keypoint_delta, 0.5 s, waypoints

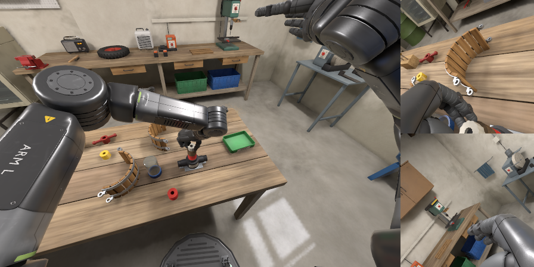R 181 21 425, -55 10 83, 83 -3 55, 96, tips 15 -12 123, 21 106 124, 4 106 125, -13 107 122, -28 104 102. L -36 444 361, 0 100 0, 84 0 -55, 23, tips 14 -26 124, 24 -64 125, 5 -64 125, -10 -43 56, -22 -42 51. Base. Head -4 42. Camera 586, 0 71 70, 100 0 0

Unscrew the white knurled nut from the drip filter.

R500500500499499499499499500 L501500499491500517508500482t502482495i498510497m500509496r500500500l501501501 B500500500
